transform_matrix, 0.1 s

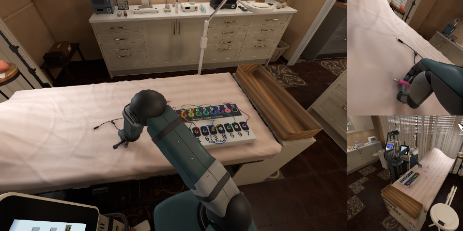R 545 348 -4, -6 16 -98, 94 35 0, 3, tips 17 32 107, 18 58 108, 6 43 74. Base. Head -12 49. Camera 16 157 798, 64 -14 -75, -21 -98 0
matrix: -0.341 0.938 -0.064 0.545 0.924 0.347 0.162 0.348 0.174 -0.004 -0.985 -0.004; gripper: 0.003; thumb: 0.017 0.032 0.107; index: 0.018 0.058 0.108; middle: 0.006 0.043 0.074
base: 0.000 0.000 0.000
head: -0.214 0.854

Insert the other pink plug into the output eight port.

matrix: -0.343 0.937 -0.065 0.545 0.923 0.349 0.163 0.348 0.176 -0.004 -0.984 -0.004; gripper: 0.000; thumb: 0.018 0.039 0.103; index: 0.019 0.051 0.104; middle: 0.006 0.043 0.072
